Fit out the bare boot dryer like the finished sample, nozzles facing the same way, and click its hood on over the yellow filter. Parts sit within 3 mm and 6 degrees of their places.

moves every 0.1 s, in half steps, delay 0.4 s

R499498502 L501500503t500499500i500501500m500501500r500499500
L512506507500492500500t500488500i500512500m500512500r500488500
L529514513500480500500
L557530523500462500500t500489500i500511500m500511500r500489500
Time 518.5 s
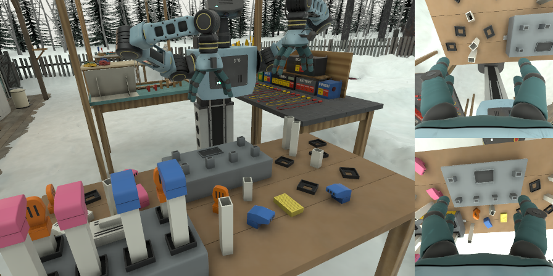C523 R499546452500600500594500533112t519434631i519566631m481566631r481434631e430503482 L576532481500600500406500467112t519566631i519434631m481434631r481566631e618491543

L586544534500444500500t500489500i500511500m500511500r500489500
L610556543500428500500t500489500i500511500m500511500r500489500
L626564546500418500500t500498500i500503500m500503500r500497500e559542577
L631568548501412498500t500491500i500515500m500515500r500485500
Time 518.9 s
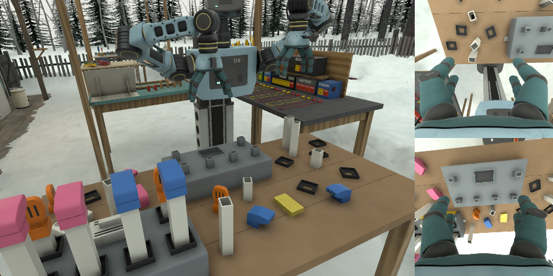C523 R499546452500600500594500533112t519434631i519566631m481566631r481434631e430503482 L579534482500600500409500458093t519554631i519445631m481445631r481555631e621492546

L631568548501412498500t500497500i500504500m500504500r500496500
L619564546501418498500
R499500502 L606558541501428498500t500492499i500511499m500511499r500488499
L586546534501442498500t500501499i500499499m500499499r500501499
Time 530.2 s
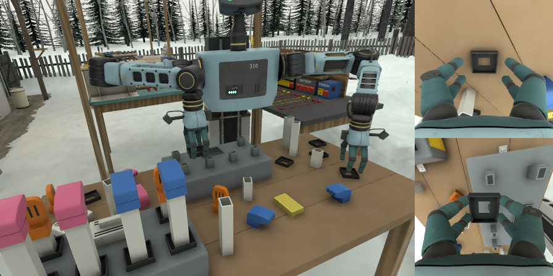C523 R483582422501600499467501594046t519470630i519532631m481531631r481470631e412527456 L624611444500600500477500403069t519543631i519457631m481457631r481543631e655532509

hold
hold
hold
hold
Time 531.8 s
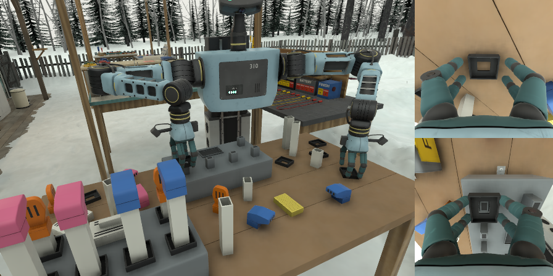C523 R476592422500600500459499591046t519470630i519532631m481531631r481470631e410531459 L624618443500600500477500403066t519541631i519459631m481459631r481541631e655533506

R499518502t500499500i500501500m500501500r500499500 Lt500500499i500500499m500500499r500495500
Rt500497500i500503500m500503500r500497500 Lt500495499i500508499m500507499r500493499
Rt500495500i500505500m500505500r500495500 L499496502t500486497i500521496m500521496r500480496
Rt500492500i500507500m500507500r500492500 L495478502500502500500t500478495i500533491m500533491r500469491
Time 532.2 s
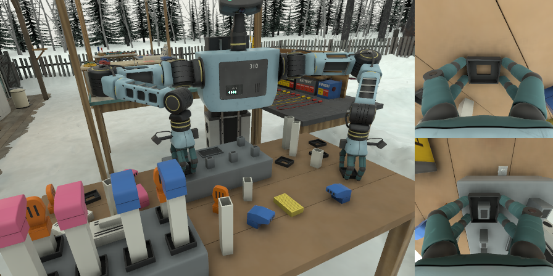C523 R476598422500600501459499591046t519470630i519532631m481532631r481469631e410532458 L624620443501600500477500403056t519536631i519464631m481464631r481536631e655534506

R500496500t500494501i500505500m500505500r500494500 L487454501500504500500t500478494i500535489m500535489r500467489
R499478502i500502500 L461426501500510500500r500467490
R500458500r500499500 L436408500500516500500t500479495
R505438491500502500500 L404404499500524500500r500468490
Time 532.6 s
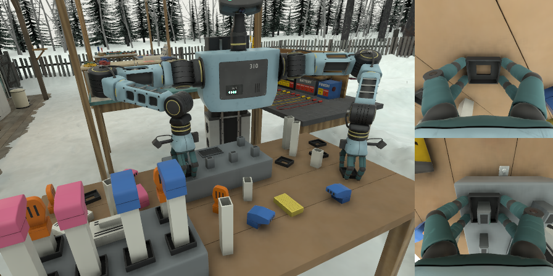C523 R476600423500600500459499591054t519466630i519536631m481536631r481466631e410532458 L624620443501600500477500403053t519534630i519465631m481465631r481534631e655533506

R513428477500504500500t500505500i500495500m500495500r500505500 L384408498500530500500
R529432449500506500500 L363426496502534501500e478458411
R545442423500508500500t500505500i500495500m500495500r500505500 L349444498502538501500e462454388
R561452399500512500500t500505500i500495500m500495500r500505500e569440410 L343458498502540501500e445456373
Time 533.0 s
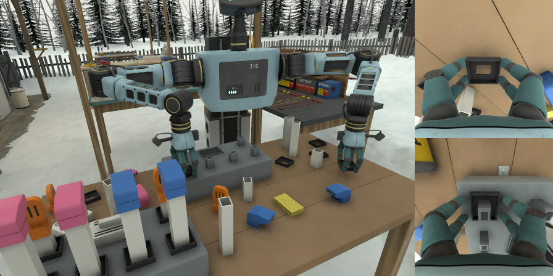C523 R476596422500600500459500591063t519461631i519539631m481539631r481461631e410531459 L617608443501600500471500404051t519533630i519465631m481465631r481533631e655531505

R571456383498514499500t500502500i500497500m500497500r500503500e585442408 L339464498500540500500e433456371
R575456376498514499500t500509498i500486498m500486498r500514498e595448411 L339464498499540502500
R578456375498514499500t500505499i500494499m500493499r500506499e603458418 L336464499501540503500
R579456373498514499500t500513497i500482496m500482496r500518496 L336464499501540503500
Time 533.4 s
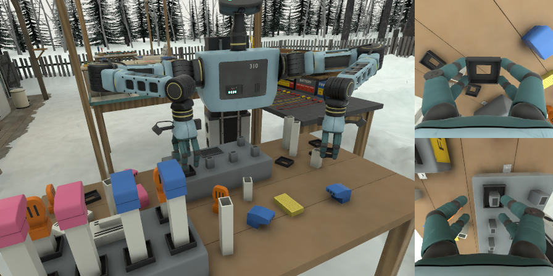C523 R481585413499600501463499593053t519466631i519535631m481535631r481466631e417524448 L595596442501600500453500412051t519533630i519465631m481465631r481533631e650524489

R576458375496516499500t500497501i500505501m500505501r500495501 L336466499501540503500
R574462380496514499500 L336464499500542504500
R566474390496514499500i500510502m500510502 L336464499500542504500
R557496408496510499500 L340466501499540504500
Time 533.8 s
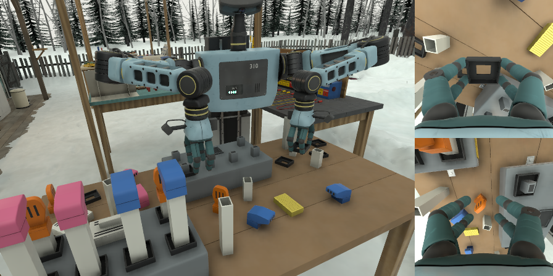C523 R493578393499600502470498595037t519473630i519526630m481525630r481475630e434516434 L569590442502600500434501424051t519533630i519465631m481465631r481533631e634517468

R544522427496508499500 L348474502499538502500
R531536452496506499500 L369494503499532502500
R517540470 L395516502499526502500
R509528486 L429534502499518504500
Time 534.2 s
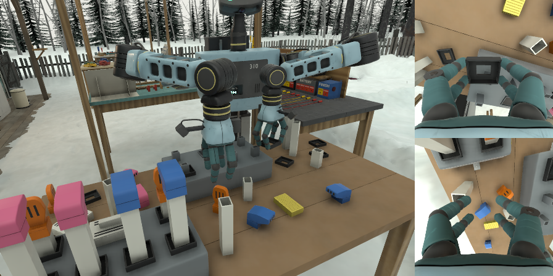C523 R505572373500600502478498598044t519470631i519529631m481529631r481471631e453515425 L542584441502600500419502442051t519533630i519465631m481465631r481533631e612515454

R503516497 L457540501
L478530502
L491516501499502502500
hold
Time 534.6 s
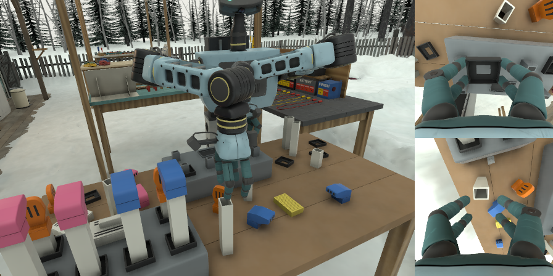C523 R510578364500600501481499598045t519470631i519530631m481530631r481470631e460519422 L521584441502600500410502457051t519533630i519465631m481465631r481533631e594517449

L501502503
hold
L501500503
hold
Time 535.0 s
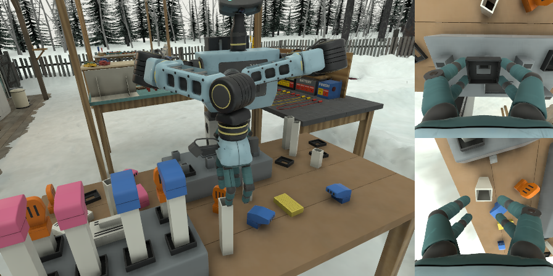C523 R510579364500600500481500598045t519470631i519530631m481530631r481470631e460519422 L517588441501600500408501460051t519533630i519465631m481465631r481533631e592519448

hold
R503498503
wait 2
R503506503 L502506501
R502516505499500502500 L504514501
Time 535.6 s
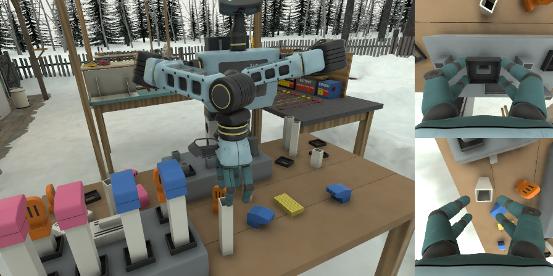C523 R510579364500600500481500598045t519470631i519530631m481530631r481470631e460519422 L517588441501600500408501460051t519533630i519465631m481465631r481533631e592519448

R502532505 L502520501501500503500
R502544505 L502524501
R501546503 L502530501
R501540503t500506500i500494500m500494500r500506500 L502536501
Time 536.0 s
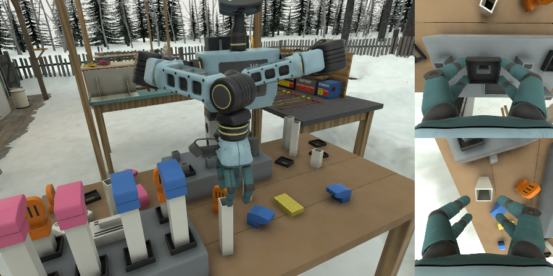C523 R511580364500600500481500598045t519470631i519530631m481530631r481470631e460520422 L517589441501600500408501460051t519533630i519465631m481465631r481533631e592520448

R499530502t500502500i500497500m500497500r500503500 L501538503
R501520503t500509498i500486497m500486497r500514497 L501536503t500484497i500526493m500526493r500475493
R501510503t500505500i500495500m500495500r500505500 L501528503t500495500i500509499m500509499r500491499
Ri500496500m500496500r500504500 L501518503t500501500i500499500m500499500r500501500
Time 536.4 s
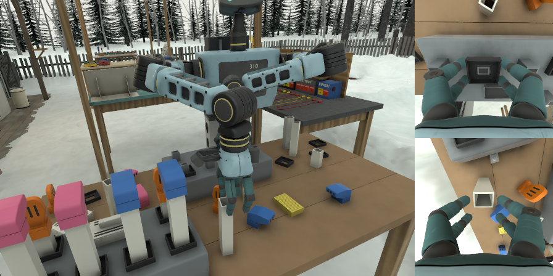C523 R511587364499600500481500598043t519471631i519530631m481529631r481470631e461523421 L517594440500600500408500460051t519533630i519465631m481465631r481533631e592522448

Rt500501500i500498500m500499500r500501500 L501510503t500503500i500497500m500497500r500503500
Rt500508497i500484495m500486496r500513496 Lt500505500i500495500m500495500r500505500
Rt500516494i500473489m500475490r500525490 Lt500507500i500493500m500493500r500508500
R501496503t500520492i500469486m500473487r500527487 L501496503i500493500m500495500r500506500
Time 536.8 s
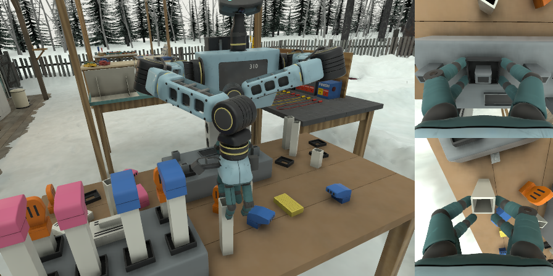C523 R511590364499600500481500598031t519476631i519523631m481521631r481478630e461524421 L517600440500600500408500460054t519534631i519464631m481464631r481534631e591524447

R500478504500502500500m500482490r500518490 L503478503i500493500
R497458509500504500500t500522492i500468485m500485492r500515493 L504454501i500497500r500501500
R488438526500516500500e477464511 L511434493i500501500
R477428545500530500500 L521428482t500495500i500505500m500505500r500495500
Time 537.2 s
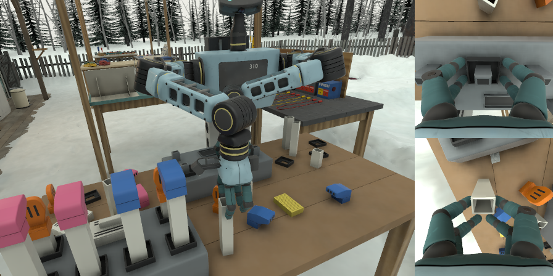C523 R511590364499600500481500598027t519478630i519521630m481505625r481494625e461524421 L517600440500600500408500460066t519541631i519459631m481458631r481541631e591525447

R461424571500548500500 L541440464
R447420591500564500500 L558462447501498498500i500505500
R438418605500574500500t500520493i500468485m500486492r500514492 L576498426t500497500i500504500m500504500r500496500
R435418612502578501500 L591528410498496499500t500490500i500515499m500514499r500486499
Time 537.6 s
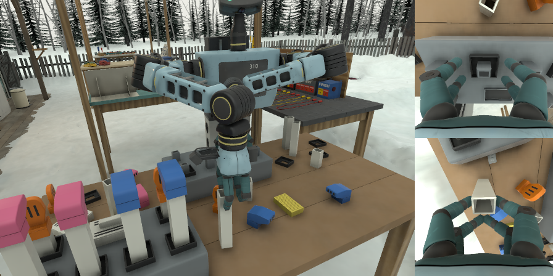C523 R509582367500600500489500599027t519479630i519521631m481505626r481495626e457519423 L519591439500600500408500460068t519541630i519457631m481458631r481541631e593521448

R434418614502580501500t500519493i500469486m500487493r500513493 L601550401t500500501i500502500m500501500r500500501
R434418614504580501500e415478569 L606558398498496499500m500498500r500503500e550530510
R434418614504580501500t500518494i500470487m500488494r500511494e420486573 L606562398
R435422612504580501500i500471487e427496571 L602560403t500502500r500503500
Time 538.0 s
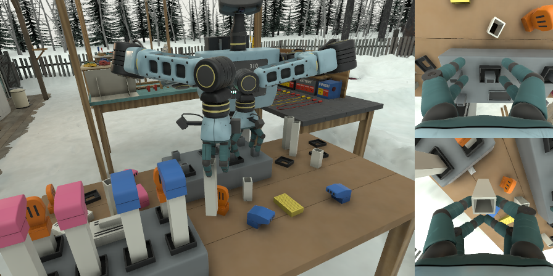C523 R500569382500600499527501596027t519479630i519521631m481505626r481495626e440512431 L529589428500600501409500459055t519535631i519464631m481465631r481535631e602521449

R440440606504574501500m500489494e435508566 L586560417498498499500
R446462593504566501500t500517494i500472488r500510495 L568560436
R456494580504554501500m500490494r500509495 L545558459
R463520565502546501500i500473489m500490495 L525550479
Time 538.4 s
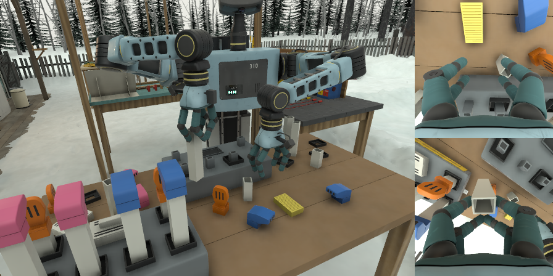C523 R489556401500600499567501575027t519478630i519521631m481506626r481495626e426510443 L546598411500600501409500458057t519537631i519464631m481464631r481537631e609526451

R474536548502532501500t500516495m500491495 L510532491
R484538531502520501500
R494526517502510501500
R499514508 L501502503
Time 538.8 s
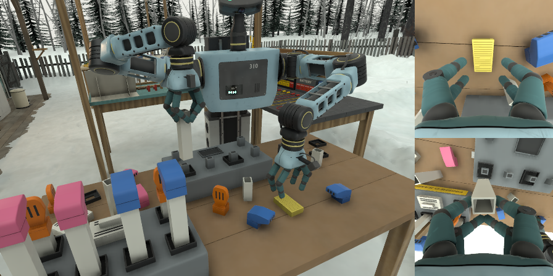C523 R481553414500600499588501548027t519478630i519521631m481506626r481494626e417514453 L555608402500600501410500457057t519537631i519463631m481463631r481537631e611532451

R500504504i500474490m500491496r500508496
hold
L501498503
Rt500515495i500475490m500492496r500507496
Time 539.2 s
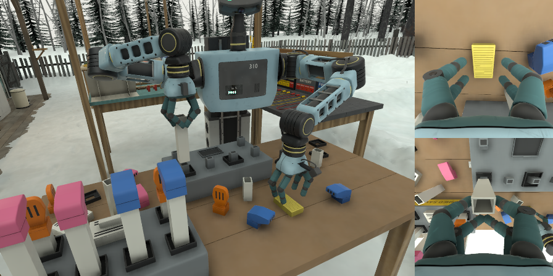C523 R479558418500600500592500540027t519478630i519521631m481506626r481494626e414518455 L556610401500600500410500457057t519537631i519463631m481463631r481537631e610533451

Rt500514496i500476491m500494497r500506497
Ri500477491r500505498
Ri500478491m500495497 L503498503
Rt500513496r500504498
Ri500479492m500496498
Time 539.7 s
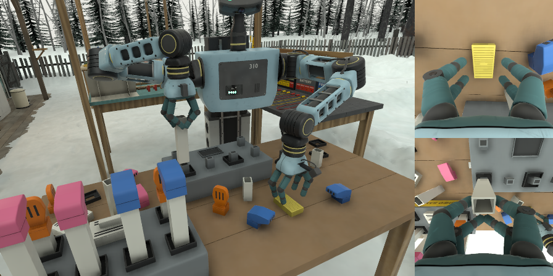C523 R478558418500600500592500540028t519478631i519521631m481506627r481494626e414518455 L556610401500600500410500457057t519537631i519463631m481463631r481537631e610533451

Ri500480492r500503498 L504500501
Ri500479492
Rr500504498
Rt500514496i500477491m500495497r500506497
R501502503m500494497 L501508503
R500512504501500498500 L499524504498498499500
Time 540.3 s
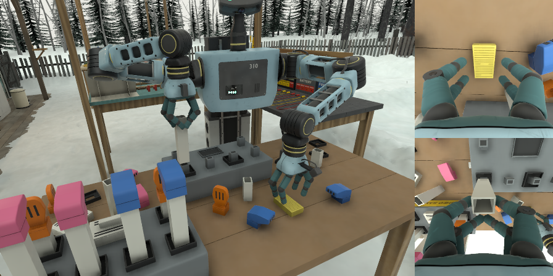C523 R478558418500600500592500540028t519478631i519521631m481506626r481493626e414518455 L556610401500600500410500457057t519537631i519463631m481463631r481537631e611533451

R500518504 L499536504
R501522503 L499540504
R501524503501500498500 L501532503t500495500i500505500m500505500r500495500
R501530503 L501526503
R501534503 L501516503t500495500i500505500m500505500r500495500
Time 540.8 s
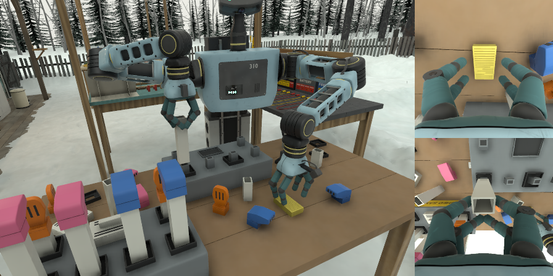C523 R478559418500600500592500540028t519478631i519521631m481506626r481494626e413519455 L556612401500600500410500457057t519537631i519463631m481463631r481537631e610534450

R501534503t500513496i500478491m500495498r500505498 Lt500495500i500505500m500505500r500495500
R501528503t500507498i500489496m500498499r500502499 Lt500495500i500505500m500505500r500495500
R501520503t500501500i500500501m500500499r500500499 Lt500495500i500505500m500505500r500495500
R501512503t500498500i500502500m500502500r500498500 Lt500499500i500501500m500501500r500495500
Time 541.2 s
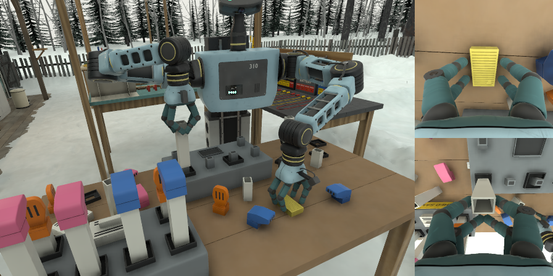C523 R478564418501600501592499540028t519478631i519521631m481506626r481494626e413521456 L556618401500600500410500456050t519533631i519467631m481467631r481533631e609537450

Rt500496500i500504500m500504500r500496500 Lt500492498i500512497m500512497r500488497
Rt500491500i500507499m500515503r500485503 L501486503t500484495i500525493m500524493r500476493
Rt500491500i500507499m500517503r500483503 L501466503500498500500t500477492i500534487m500534487r500467487
R501488503t500496501i500504500m500516504r500484504 L497444509500488500500
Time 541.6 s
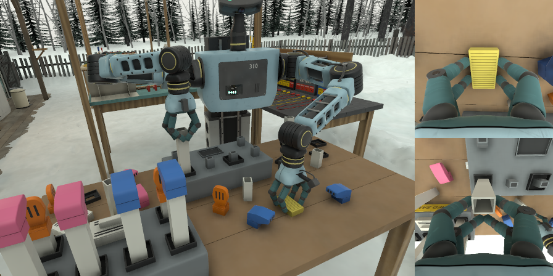C523 R478569418501600501592499540030t519477631i519523632m481507626r481493626e412522456 L556619401501600499410500456043t519529632i519470631m481470631r481530631e609537450

R501468503t500501500m500511502r500489502 L489432519500470500500t500479493
R499444502500502500500m500507502r500493502 L477426534500446500500
R494424498500506500500 L466422547500424500500
R483422487500516500500 L458422555500408500500
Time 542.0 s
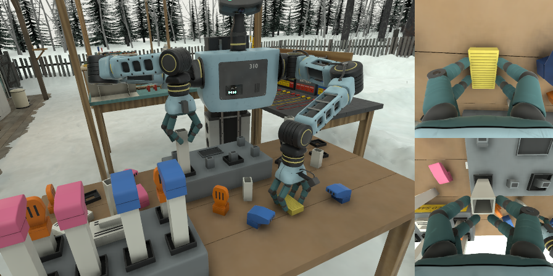C523 R478569418501600501592499540045t519468631i519529631m481520629r481480629e412523456 L556616401500600499410500456040t519527631i519471631m481471631r481527631e610535450

R467432475499528502500e503480503 L454422560502400501500e492448504
R452458463499542502500t500505500i500495500m500495500r500505500 L453422559502398501500
R438490454499552502500 L454424560502398501500
R427522443499562502500t500505500i500495500m500495500r500505500 L456428556502404501500
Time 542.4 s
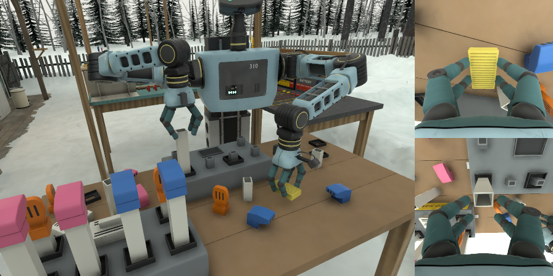C523 R478560418501600501592498538044t519470631i519530631m481528631r481471631e413520456 L552604407501600499428500430040t519527630i519471631m481471631r481527631e611528451

R415552435499570502500t500505500i500495500m500495500r500505500 L460436551502414501500
R407570429499576502500t500505500i500495500r500504500 L470448542502428501500
R405578429499578502500t500505499i500491498m500491498r500509498 L477460534502446501500
R412576433499574504500t500501500i500497500m500499500r500502500 L485474522502464501500
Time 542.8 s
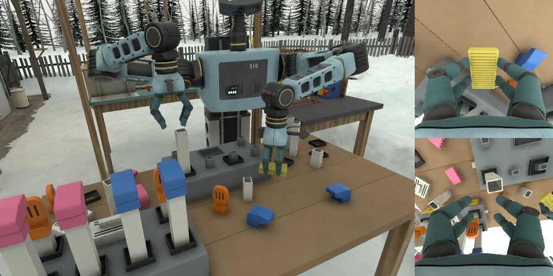C523 R469554411501600501599499515036t519474631i519526631m481525631r481475631e412521458 L544591416501600499479499402039t519527630i519471631m481471631r481527631e609519452

R423568442499566504500
R438554454499554504500 L498494506
R453540466497540503500
R470526478497526501500
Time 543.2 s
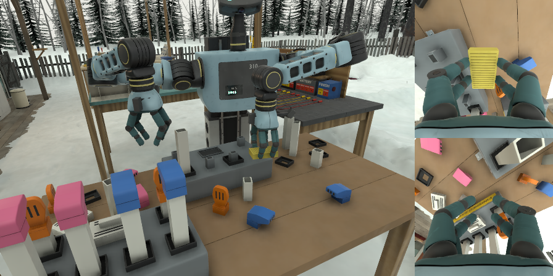C523 R454565399502600501596499473024t519480630i519520631m481519631r481481631e410526460 L539583423501600500518500402039t519527630i519471631m481471631r481527631e608514453

R484514490497514501500
hold
hold
R501498503
